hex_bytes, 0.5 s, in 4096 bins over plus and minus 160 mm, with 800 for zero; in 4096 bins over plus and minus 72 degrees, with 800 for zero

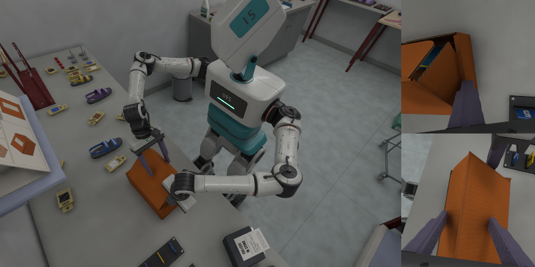R -129 736 439, 27 93 -24, -70 2 -71, 79. L -60 803 316, -18 97 17, 69 25 -68, 0. Base. Camera 1730, 5 76 65, 100 -6 0

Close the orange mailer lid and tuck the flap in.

7AB76099D69B7EB7627B4800800800800800800FFC800800800
